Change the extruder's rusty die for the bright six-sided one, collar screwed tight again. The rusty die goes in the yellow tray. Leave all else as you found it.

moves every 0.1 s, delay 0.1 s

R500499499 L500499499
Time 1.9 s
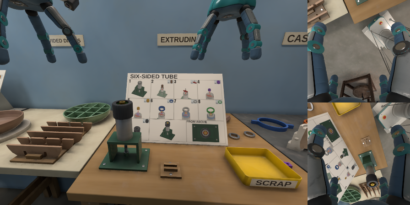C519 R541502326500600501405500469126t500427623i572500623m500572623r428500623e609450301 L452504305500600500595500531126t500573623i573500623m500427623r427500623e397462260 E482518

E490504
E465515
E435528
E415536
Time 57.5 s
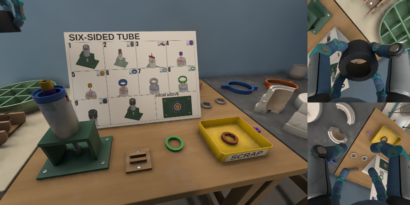C533 R598496324500600500400500506057t500465623i535500623m500535623r465500623e640449265 L414505334500600500403500476051t500532622i532500622m500467622r468500622e398464264 E484532

Li453499467m502547466r545499470 B502500529
L499498498500499500500i453499467m502547466r545499470 B502501538
R499499500 Li453499467m502547466r545499470 B502502545
Li453499467m502547466r545499470 B503504552
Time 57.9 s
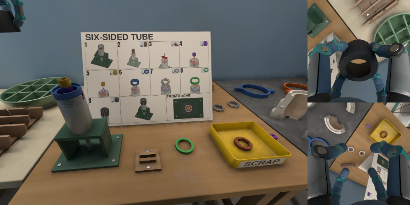C533 R598496324500600500400500506057t500465623i535500623m500535623r465500623e640449265 L414505334500600500403500475051t500532622i532500622m500467622r468500622e397464265 E484532

R499499501 L499500500i453499467m502547466r545499470 B504505558
Li453499467m502547466r545499470 B504507563
L499499500i453499467m502547466r545499470 B504509566
Li453499467m502547466r545499470 B504511570
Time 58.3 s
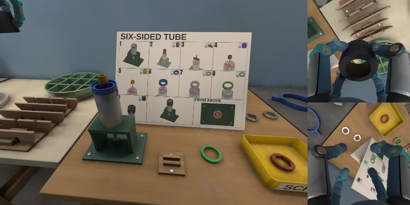C533 R598496324500600500400500506057t500465623i535500623m500535623r465500623e641449261 L413505334500600500403500475051t500532622i532500622m500467622r468500622e398464267 E484532

Li453499467m502547466r545499470 B505514573
R499499500 L500499499i453499467m502547466r545499470 B506516576
Li453499467m502547466r545499470 B507519576
L499499500i453499467m502547466r545499470 B508521573
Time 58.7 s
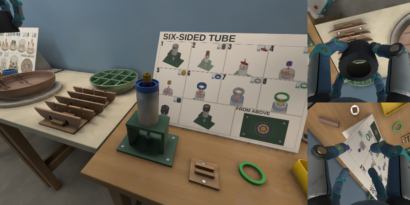C533 R598496324500600500400500506057t500465623i535500623m500535623r465500623e641449260 L413505334500600500403500475051t500532622i532500622m500467622r468500622e399464267 E484532

Li453499467m502547466r545499470 B508524568
Li453499467m502547466r545499470 B508527559
L501499500i453499466m502547466r545499469 B507529553
R501499499 Li453499466m502547466r545499469 B506532547
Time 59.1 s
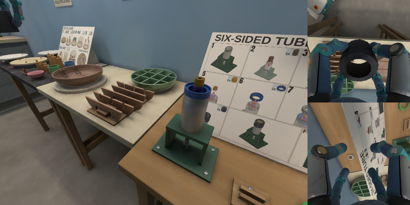C533 R598496324500600500400500506057t500465623i535500623m500535623r465500623e639449265 L413505334500600500403500475051t500532622i532500622m500467622r468500622e397464264 E484532

Li453499467m502547466r545499470 B505534542
Li453499467m502547466r545499470 B505536536
Li453499466m502547465r545499469 B504538529
Li453499466m502547466r545499469 B503540521
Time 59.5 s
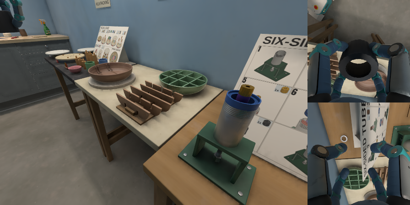C533 R598496324500600500400500506057t500465623i535500623m500535623r465500623e640449265 L413505334500600500403500475051t500532622i532500622m500467622r468500622e397464264 E484532

R501499499 L501498500i453499466m502547466r545499469 B501541514
Li453499466m502547466r545499469 B500543507
R502498497 L503497498i453499466m502547465r545499469 B499543505
Li453499466m502547465r545499469
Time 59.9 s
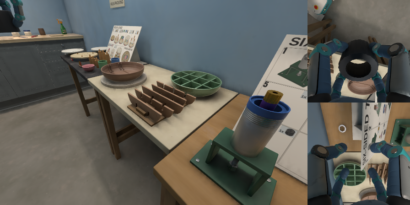C533 R598496324500600500400500506057t500465623i535500623m500535623r465500623e640449265 L413505334500600500403500475051t500532622i532500622m500467622r468500622e397464264 E484532

Li453499466m502547466r545499469
Li453499466m502547466r545499469
Li453499466m502547466r545499469
Li453499466m502547465r545499469
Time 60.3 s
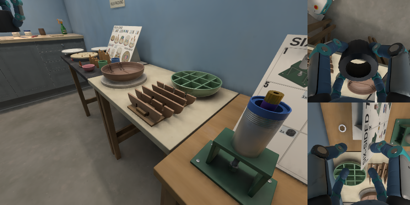C533 R598496324500600500400500506057t500465623i535500623m500535623r465500623e640449265 L413505334500600500403500475051t500532622i532500622m500467622r468500622e397463264 E484532

Li453499466m502547465r545499469
R500499499 L500499500i453499466m503547465r545499469
Li453499466m503547465r545499469
Li453499466m503547465r545499469
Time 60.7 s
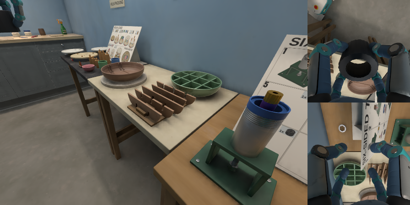C533 R598496324500600500400500506057t500465623i535500623m500535623r465500623e640449265 L413505334500600500403500475051t500532622i532500622m500467622r468500622e397464264 E484532

Li453499466m503547465r545499469
R502499501 Li453499466m503547465r545499469 B500500500
R511499510 Li453499466m503547465r545499469
R521500521 Li453499466m503547465r545499469
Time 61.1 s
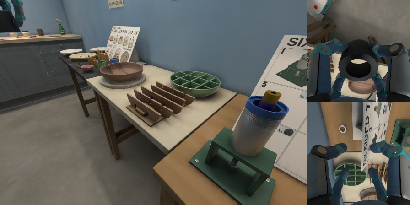C533 R599496325500600500400500506057t500465623i535500623m500535623r465500623e639449266 L414505334500600500403500475051t500532622i532500622m500467622r468500622e397464263 E484532

R524505530500499500500 L498499497i453499466m503547465r545499469
R527511530 Li453499466m503547465r545499469
R525523525501500500500 Li453499466m503547465r545499469
R519534517 L502498501i453499466m503547465r545499469
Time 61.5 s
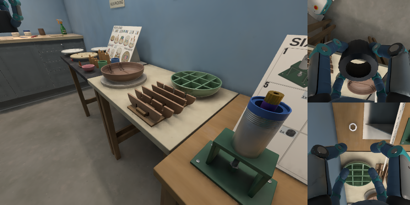C533 R610500337500600500400500505057t500465623i535500623m500535623r465500623e638450270 L413505333500600500403500475051t500532622i532500622m500467622r468500622e396464264 E484532

R511541508 Li453499466m503547465r545499469
R506543502 L502498501i453499466m503547465r545499469
R502543498 L501498499i453499466m503547465r545499469
R501544498 Li453499466m503547465r545499469
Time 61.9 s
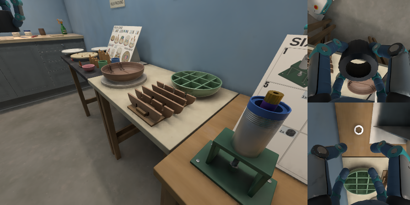C533 R614516341500600500400500505057t500465623i535500623m500535623r465500623e637453272 L413505334500600500403500475051t500532622i532500622m500467622r468500622e397463264 E484532

R500544499 L500499499i453499466m503547465r545499469
R499544499 Li453499466m503547465r545499469
R500544499500501500500e494509514 Li453499466m503547465r545499469
R500543498 Li453499466m503547465r545499469
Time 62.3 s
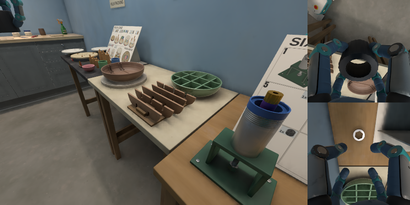C533 R614539341500600500400500505057t500465623i535500623m500535623r465500623e637458276 L413505334500600500403500475051t500532622i532500622m500467622r468500622e397464264 E484532

R500539499 Li453499466m503547465r545499469
R501536499 Li453499466m503547465r545499469
R501530499 Li453499466m503547465r545499469
R500524499 Li453499466m503547465r545499469
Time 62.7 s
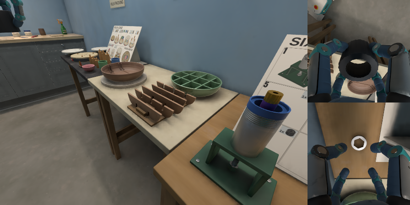C533 R614556341500600500400500506057t500465623i535500623m500535623r465500623e634463282 L413505334500600500403500475051t500532622i532500622m500467622r468500622e397464264 E484532

R500513499 Li453499466m503547465r545499469
Li453499466m503547465r545499469
R500499499 Li453499466m503547465r545499469
Li453499466m503547465r545499469
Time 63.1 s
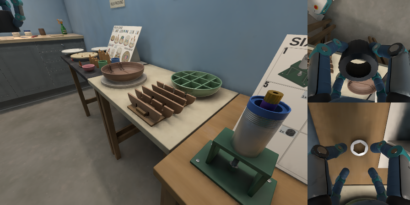C533 R614561341500600500400500506057t500465623i535500623m500535623r465500623e633466284 L413505334500600500403500475051t500532622i532500622m500467622r468500622e397464264 E484532

Li453499466m503547465r545499469
Li453499466m503547465r545499469
R500504499t500502499i497500499m500496499r503500499 Li453499466m503547465r545499469
R499515499t500506499i492500499m500491498r509500498 Li453499466m503547465r545499469
R499522498t500502500i498500500m500497500r503500500 Li453499466m503547465r545499469
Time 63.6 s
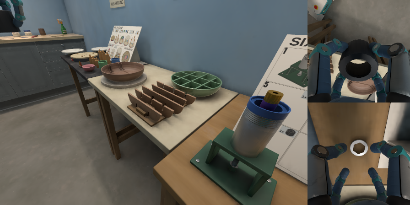C533 R614562341500600500400500506056t500465623i535500623m500534623r465500623e633466284 L413505334500600500403500475051t500532622i532500622m500467622r468500622e397464264 E484532

R500523498t500505499i493500499m500493499r507500499 Li453499466m503547465r545499469
R500520499t500498501i503500501m500504501r497500501 Li453499466m503547465r545499469
R500515499 Li453499466m503547465r545499469
R500509499t500503501i497500501m500497501r503500501 Li453499466m503547465r545499469
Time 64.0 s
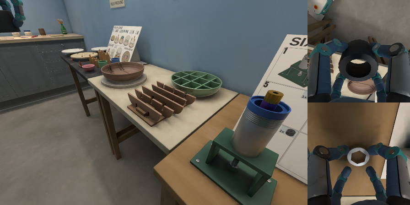C533 R613572340500600500400500506046t500469622i529500622m500528622r471500622e631471288 L413505334500600500403500475051t500532622i532500622m500467622r468500622e397464264 E484532

Ri496500500m500496500r504500500 Li453499466m503547465r545499469
R500501499t500505500i495500500m500495500 Li453499466m503547465r545499469
Rt500506500i495500500m500495500r505500500 Li453499466m503547465r545499469
Ri495500500m500495500 Li453499466m503547465r545499469
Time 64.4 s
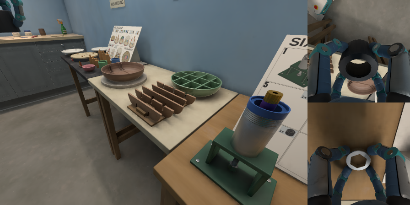C533 R613574341500600500400500506044t500471623i528500623m500528623r472500623e630473288 L413505334500600500403500475051t500532622i532500622m500467622r468500622e397464264 E484532

R500501499500500501500t500506500i499500500r502500500 Li453499466m503547465r545499469
Rt500503498i495500498m500496498r504500498 Li453499465m503547465r545499469
Rt500507497i489500496m500490496r510500496 Li453499465m503547465r545499469
Rt500511495i484500493m500484493r516500493 Li453499465m503547465r545499469
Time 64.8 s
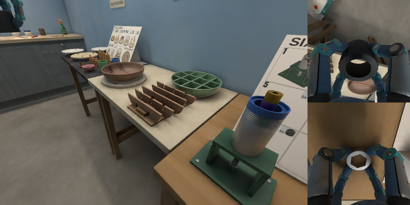C533 R614574341500600500400500506040t500473624i527500623m500526624r473500623e631473288 L413505334500600500403500475051t500532622i532500622m500467622r468500622e397464264 E484532

R499495499i485500494m500485494r515500494 Li453499466m503547465r545499469
R500486499r514500495 Li453499466m503547465r545499469
R501474500 Li453499466m503547465r545499469
R500467500 Li453499466m503547466r545499470
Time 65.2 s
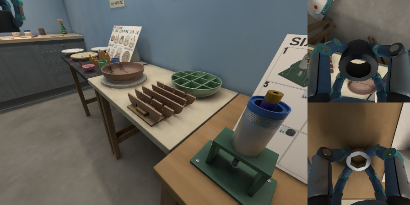C533 R613573340500600500400500506038t500474623i525500623m500525623r474500622e631471287 L413505334500600500403500475051t500532622i532500622m500467622r468500622e397463264 E484532

R500461499 Li453499466m503547466r545499470
R500455499 Li453499465m503547465r545499469
R500450499 Lt500467483i453499465m503547465r545499469
R500448500 Li453499465m503547465r545499469
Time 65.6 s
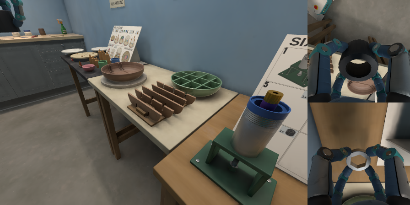C533 R614556340500600500400500506038t500474623i525500623m500525623r474500622e634464282 L413505334500600500403500475051t500532622i532500622m500467622r468500622e397463264 E484532

R500449500 Li453499466m503547466r545499470
R500449500 Li453499466m503547466r545499470
R500448499 Li453499466m503547466r545499470
R500448499 Li453499466m503547466r545499470
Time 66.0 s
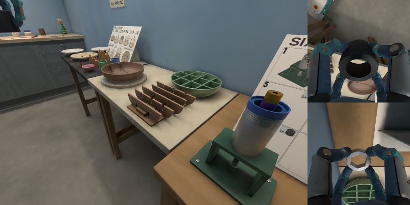C533 R614534341500600500400500506038t500474623i525500623m500525623r475500622e637457275 L413505334500600500403500475051t500532622i532500622m500467622r468500622e397463264 E484532

R501448499500499500500 Li453499465m503547465r545499469
R500447500 Li453499465m503547465r545499469
R495448497e498488496 Li453499466m503547466r545499470
R488450493 Li453499466m503547466r545499470
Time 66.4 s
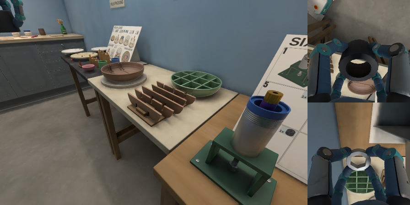C533 R614512340499600500400499505038t500474623i525500623m500525623r475500622e638453271 L413505334500600500403500475051t500532622i532500622m500467622r468500622e397464264 E484532

R477458488500496500500 Li453499466m503547466r545499470
R465472482500489500500 Li453499465m503547465r545499469
R456486478500486500500 Li453499465m503547465r545499469
R452495477500487500500 Li453499466m503547466r545499470
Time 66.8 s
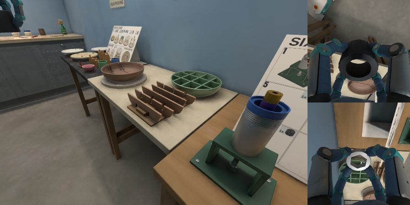C533 R604495336499600500400499498038t500474623i525500623m500525623r475500622e637449271 L413505334500600500403500475051t500532622i532500622m500467622r468500622e397464264 E484532

R452500476500487500500 Li453499466m503547466r545499470
R453502476500487500500 Li453499466m503547466r545499470
R453503476499487500500 Li453499465m503547465r545499469
R452504476499486500500 Li453499465m503547465r545499469
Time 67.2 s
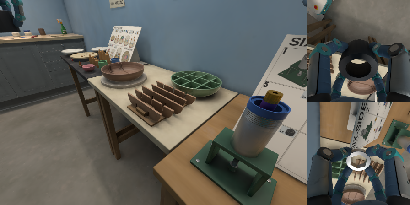C533 R583495326500600501402500478038t500474623i525500623m500525623r475500622e634448274 L413505334500600500403500475051t500532622i532500622m500467622r468500622e397464264 E484532

R452506476500485501500e483493520 Li453499466m503547466r545499470
R453507477500483501500 Li453499466m503547466r545499470
R454507477500482500500 Li453499466m503547466r545499470
R454508476500482500500 Li453499465m503547465r545499469
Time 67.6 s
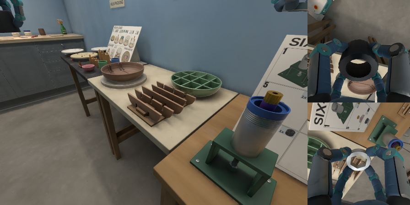C533 R562498316500600500410500457038t500474623i525500623m500525623r475500622e627445283 L413505334500600500403500475051t500532622i532500622m500467622r468500622e397464264 E484532

R454508477500482501500 Li453499465m503547465r545499469
R454508477500482501500e464495527 Li453499466m503547466r545499470
R454508477500481500500e459495527 Li453499466m503547466r545499470
R454508477500481500500e455497526 Li453499466m503547466r545499470
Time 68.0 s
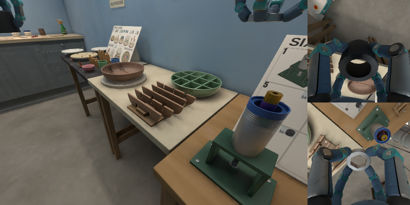C533 R542502306500600500425500434038t500474623i525500623m500525623r475500622e614444295 L413505334500600500403500475051t500532622i532500622m500467622r468500622e397464264 E484532

R459508480499484501500e458500521 Li453499465m503547465r545499469
R468505484500488501500 Li453499465m503547465r545499469
R481502489500492500500 Li453499466m503547466r545499470
R492500494 Li453499466m503547466r545499470
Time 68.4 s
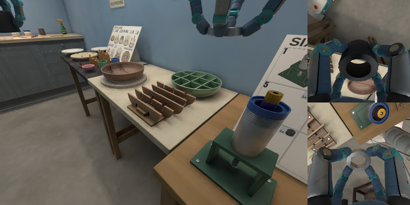C533 R524506298500600500443500418038t500474623i525500623m500525623r475500622e596443304 L413505334500600500403500475051t500532622i532500622m500467622r468500622e397464264 E484532

R499499498 Li453499466m503547466r545499470
Li453499465m503547465r545499469
Li453499465m503547465r545499469
Li453499465m503547465r545499469 B500500498
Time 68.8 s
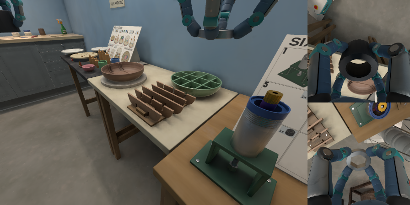C533 R522506297500600500446500416038t500474623i525500623m500525623r475500622e593443305 L413505334500600500403500475051t500532622i532500622m500467622r468500622e397464264 E484532

Li453499466m503547466r545499470 B499500491
Li453499466m503547466r545499470 B498500481
Li453499465m503547465r545499469 B497500471
L502498499i453499465m503547465r545499469 B495499462
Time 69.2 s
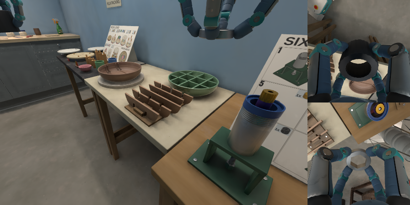C533 R522506297500600500446500416038t500474623i525500623m500525623r475500622e594443305 L413505334500600500403500475051t500532622i532500622m500467622r468500622e397463264 E484532

R501499499 Li453499465m503547465r545499469 B494498454
Li453499466m503547466r545499470 B494496446
R501499500 L500498500i453499466m503547466r545499470 B494494437
Li453499465m503547465r545499469 B493493429
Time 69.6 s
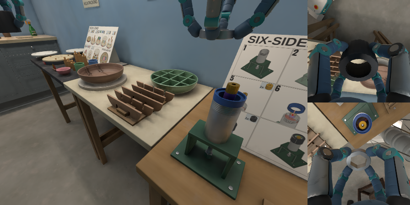C533 R522506297500600500446500416038t500474623i525500623m500525623r475500622e594443305 L414505334500600500403500475051t500532622i532500622m500467622r468500622e398464265 E484532

L501499501i453499465m503547465r545499469 B492491423
Li453499465m503547465r545499469 B492488418
Li453499466m503547466r545499470 B492486412
R501499500 L501499500i453499466m503547466r545499470 B492484408
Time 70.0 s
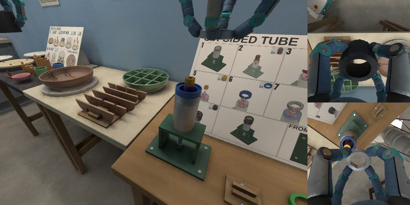C533 R522506297500600500446500416038t500474623i525500623m500525623r475500622e596443303 L414505335500600500403500475051t500532622i532500622m500467622r468500622e399464267 E484532

Li453499465m503547465r545499469 B492481407
Li453499465m503547465r545499469 B492479409
R500498500 Li453499465m503547465r545499469 B492476414
Li453499466m503547466r545499470 B492473419
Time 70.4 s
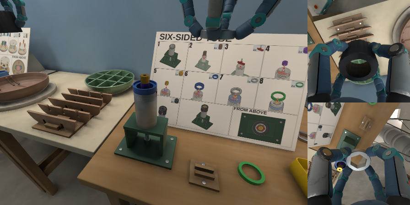C533 R523506297500600500446500416038t500474623i525500623m500525623r475500622e594443305 L414505335500600500403500475051t500532622i532500622m500467622r468500622e398464265 E484532

Li453499466m503547466r545499470 B493470425
Li453499465m503547465r545499469 B493467433
Li453499465m503547465r545499469 B494465445
L498498499i453499465m503547465r545499469 B494463454
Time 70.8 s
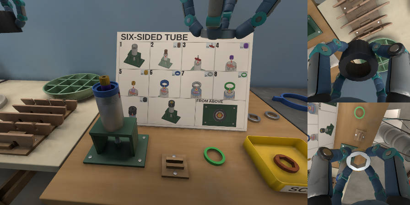C533 R523506297500600500446500416038t500474623i525500623m500525623r475500622e596443304 L414505335500600500403500475051t500532622i532500622m500467622r468500622e399464267 E484532

Lt500467484i453499466m503547466r545499470 B495461467
R499499500 Lm503547466r545499470 B495459479
L500499498i453499465m503547465r545499469 B496458490
Li453499465m503547465r545499469
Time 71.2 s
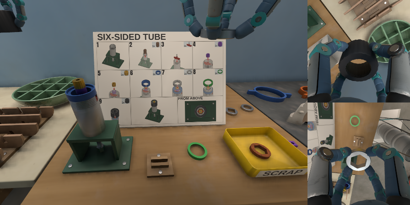C533 R522506297500600500446500416038t500474623i525500623m500525623r475500622e594443305 L414505335500600500403500475051t500532622i532500622m500467622r468500622e398463265 E484532

L500498498i453499465m503547465r545499469
Li453499465m503547465r545499469
Li453499465m503547465r545499469
Li453499465m503547465r545499469
